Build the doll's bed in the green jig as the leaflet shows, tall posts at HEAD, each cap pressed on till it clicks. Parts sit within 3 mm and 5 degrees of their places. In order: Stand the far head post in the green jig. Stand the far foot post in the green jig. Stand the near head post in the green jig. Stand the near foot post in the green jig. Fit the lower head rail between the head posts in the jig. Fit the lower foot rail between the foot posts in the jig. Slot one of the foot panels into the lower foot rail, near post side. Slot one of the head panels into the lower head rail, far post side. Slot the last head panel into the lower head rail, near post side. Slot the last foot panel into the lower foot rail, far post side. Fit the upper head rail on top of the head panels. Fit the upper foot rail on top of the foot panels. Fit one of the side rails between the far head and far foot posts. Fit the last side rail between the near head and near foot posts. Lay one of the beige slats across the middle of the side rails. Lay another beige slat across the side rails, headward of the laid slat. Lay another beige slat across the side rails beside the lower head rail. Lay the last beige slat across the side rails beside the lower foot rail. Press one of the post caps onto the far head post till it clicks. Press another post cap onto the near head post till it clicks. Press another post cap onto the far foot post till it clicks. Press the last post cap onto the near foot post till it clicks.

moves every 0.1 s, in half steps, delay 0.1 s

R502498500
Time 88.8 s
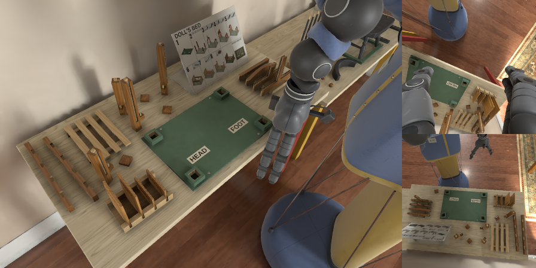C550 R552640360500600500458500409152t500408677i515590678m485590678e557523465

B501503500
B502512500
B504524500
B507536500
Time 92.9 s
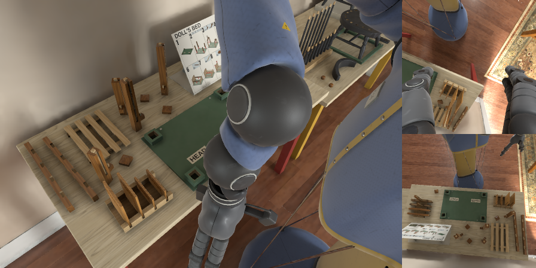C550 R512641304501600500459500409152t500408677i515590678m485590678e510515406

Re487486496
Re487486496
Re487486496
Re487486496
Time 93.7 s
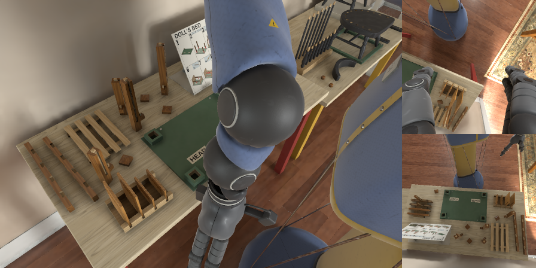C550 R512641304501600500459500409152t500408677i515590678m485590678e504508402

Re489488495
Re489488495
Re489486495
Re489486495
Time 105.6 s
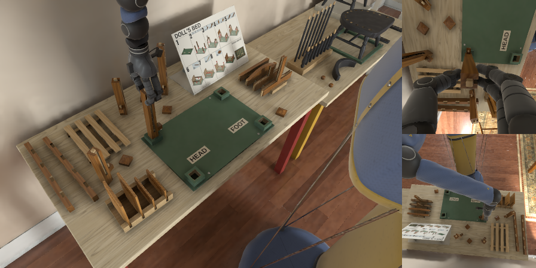C550 R455669436500600500568500427026t500475676i515524678m485524678e530524492

R502504498
R502496498
R501496496
hold
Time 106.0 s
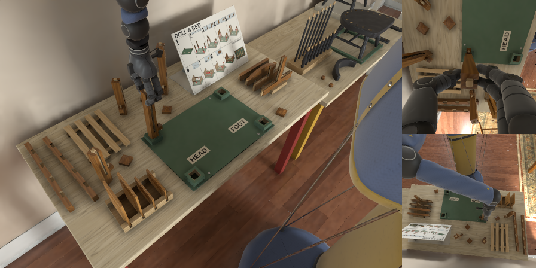C550 R455669437500600500568500427026t500475676i515524678m485524678e530525492

hold
R502496498
hold
Rt500515495i500487496m500487496
R501498496t500504499i500496499m500496499
Rt500499500i500501500m500501500
Rt500498500i500502500m500502500
Rt500497500i500503500m500503500
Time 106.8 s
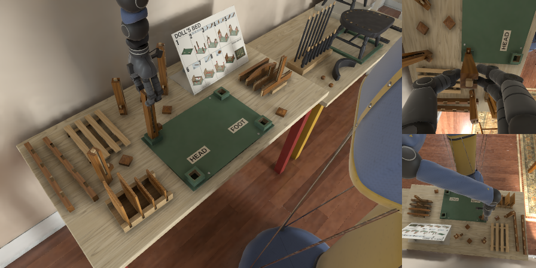C550 R455669436500600500568500427029t500473676i515525678m485525678e530525492

Rt500496500i500505500m500505500
Rt500496500i500505500m500505500
Rt500497500
Rt500498500
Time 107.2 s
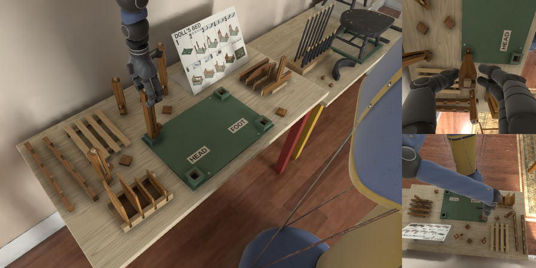C550 R455670436500600500568500427039t500469676i515530678m485530678e530525492

hold
R500492498
R500472498
R501450496
R501438496
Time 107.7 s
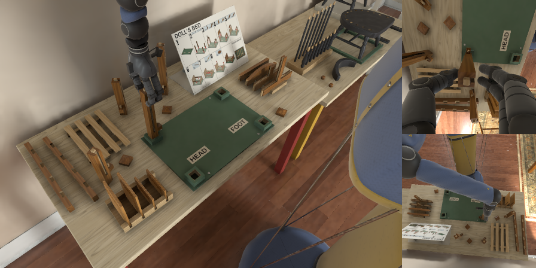C550 R455667437500600500568500427041t500467676i515531678m485531678e530524492

R502436498500498500500t500497500i500503500m500503500
R496440501500486500500e503458496
R489448506500476498500e499460490
R470458516500472498500
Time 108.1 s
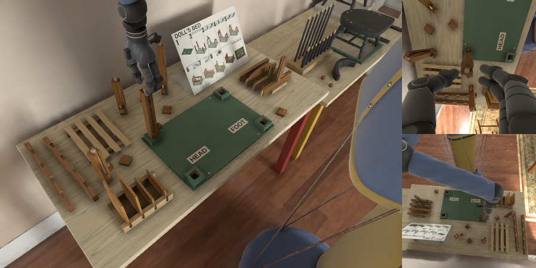C550 R454655437500600500572500430045t500465676i515533678m485533678e532515493

R453472528500472500500
R435494541500476500500
R422514553502480500500
R419522561502480502500e460524459
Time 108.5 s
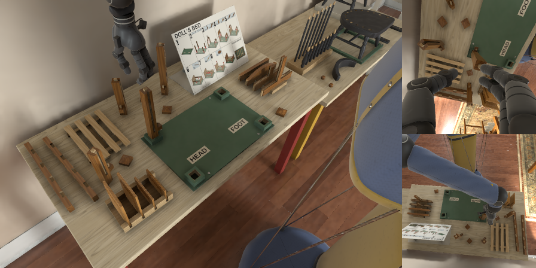C550 R444649443501600499584499446047t500464676i515534678m485534678e530511489

R422520565500478502500e465532464
R431516574500474502500e470550474
R442518578502468502500e475554477
R452520579503464504500e477556479
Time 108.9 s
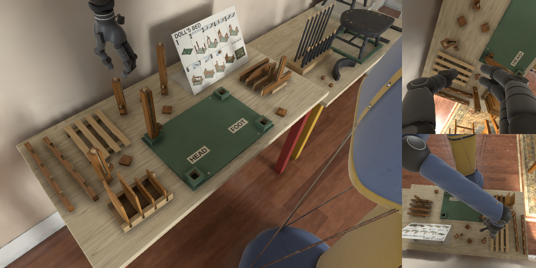C550 R427654458501600499592498461047t500464676i515534678m485534678e523517482

R461526570502464502500e477560479
R471540556502464502500e477568477
R481556541502466502500e477572475
R489562524502470502500e483578476
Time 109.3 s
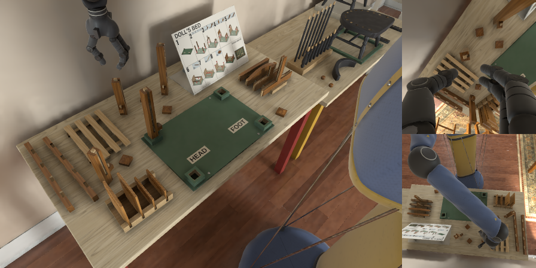C550 R417661473501600499599499488047t500464676i515534678m485534678e519528478

R496558513502476502500
R501548504502484502500
R502528498502490502500
R501514496
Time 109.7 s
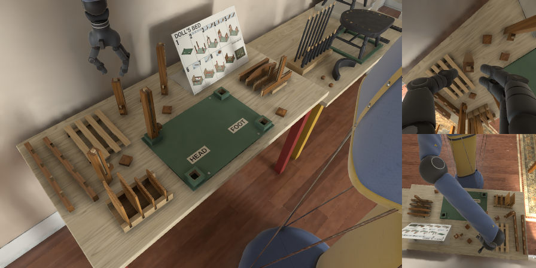C550 R415673477501600499600499506047t500464676i515534678m485534678e516540474

R504506497500498502500
R504502497
hold
hold
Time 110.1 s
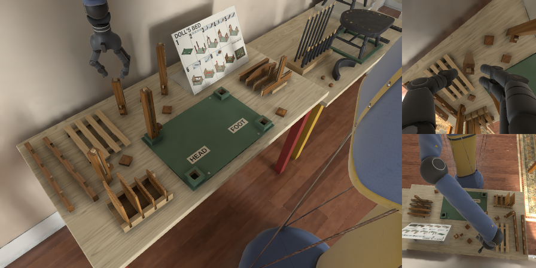C550 R415676477500600499600500509047t500464676i515534678m485534678e517541474

hold
hold
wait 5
R504498499
hold
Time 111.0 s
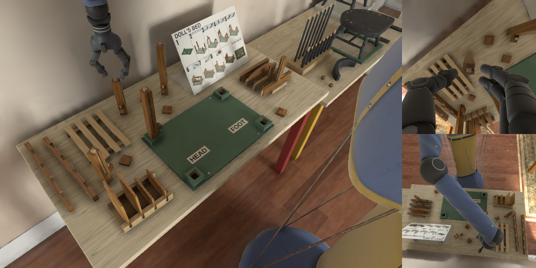C550 R415676477500600499600500509047t500464676i515534678m485534678e517541474

hold
R501500496
R501518496502498500500
R499540496502496498500e485556466
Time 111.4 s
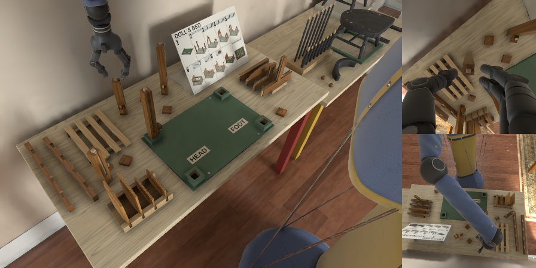C550 R415677477500600500600500509047t500464676i515534678m485534678e517541475

R499552496e487572463
R502552498e492568467
R502542500
R504534497
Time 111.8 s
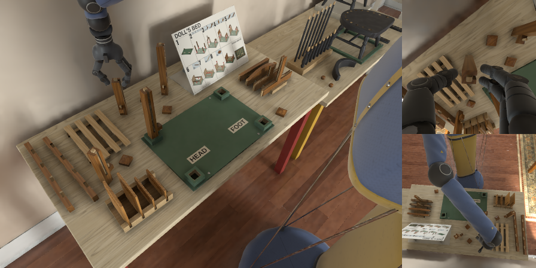C550 R415688477501600500599499510047t500464676i515534678m485534678e515552470

R503516496
hold
hold
Rt500504500i500496500m500496500
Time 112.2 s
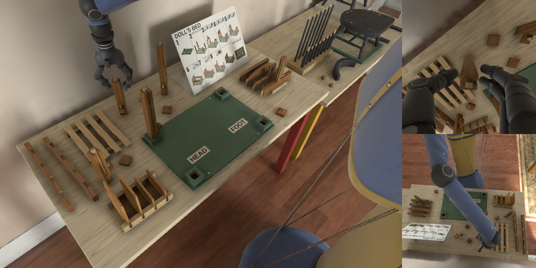C550 R415692477501600500599499511047t500464676i515534678m485534678e514556468

Rt500505500i500495500m500495500
Ri500495500m500495500
Rt500504500i500495500m500495500
Rt500504500i500495500m500495500
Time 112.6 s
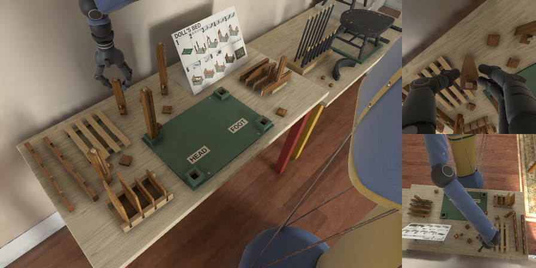C550 R415692477501600500599499511038t500469676i515529678m485530678e514556468

Rt500504500i500495500m500495500
Rt500504500i500495500m500495500
Rt500499500i500495500m500495500
Rt500504499i500497499m500497499
Rt500514495i500491496m500491496
Rt500523491i500486494m500486494
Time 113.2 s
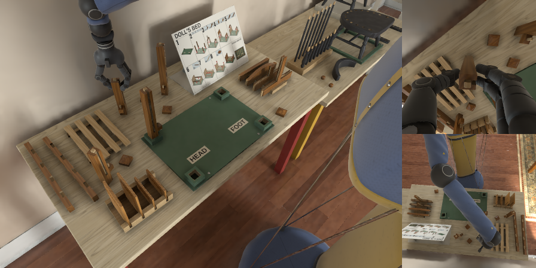C550 R415692477501600500599499511029t500471677i515523678m485523678e514556468

Rt500523491i500484494m500484494
R504492497i500483494m500483494
R508476499500502500500
R516458500500506500500
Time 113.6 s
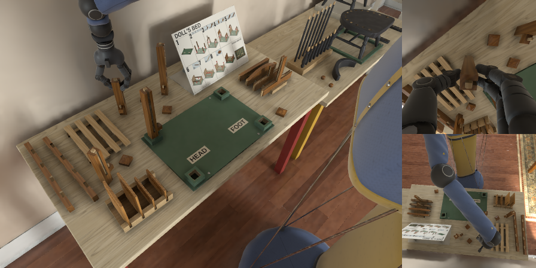C550 R415692477501600500599499511026t500474676i515523678m485523678e514556469

R543450504500512500500
R574452508500516500500
R597460515500516500500
R609474514498516500500
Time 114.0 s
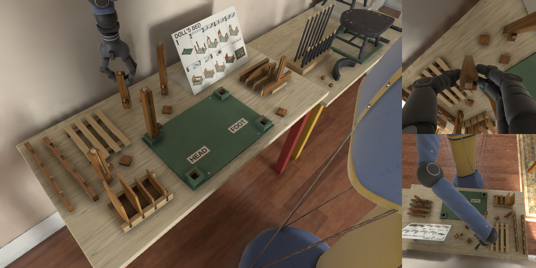C550 R424683479500600501600500503026t500474676i515523678m485523678e523546483

R613484513498516498500
R611490514498516498500e576488575
R609492514498516498500
R613494515500516498500
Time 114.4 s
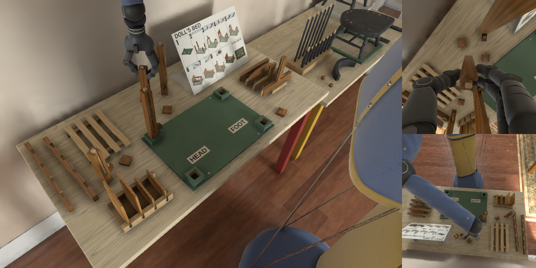C550 R447679483500600500600501491026t500474676i515523678m485523678e542540504

R615496517500516498500
R613496517498516498500
R612496520498518498500e583500552
R612494520500520498500e589494547
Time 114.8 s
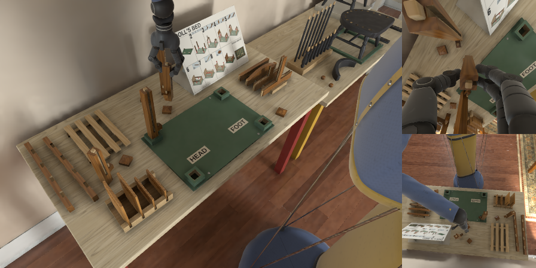C550 R471678488499600500598501479026t500474676i515523678m485523678e562539519

R610494522500520498500
R608492524498522498500
R607492528498524498500
R605492533500528498500
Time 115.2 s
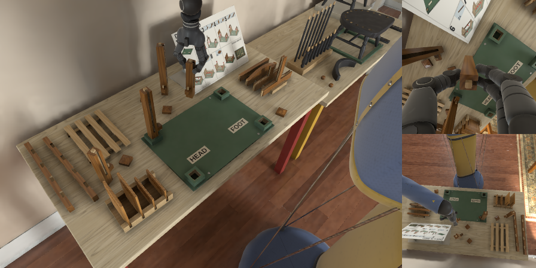C550 R495678493500600500593500464026t500474676i515523678m485523678e583538530

R604492537500532498500e596498528
R598494538500532498500
R581498534500530498500
R564504526500528498500
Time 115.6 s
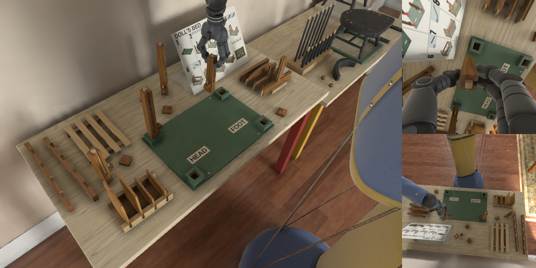C550 R517677502500600500582500443026t500474676i515523678m485523678e606538537

R545508516500522500500
R530512510500516500500
R517514506500510498500
R508512501500506498500
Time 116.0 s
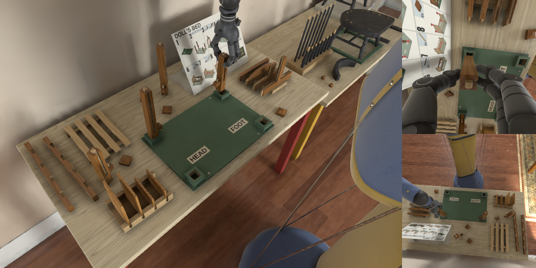C550 R528679507500600499571500430026t500474676i515523678m485523678e617540538

R504506497502504500500
R502502498
R502498498500502500500
hold
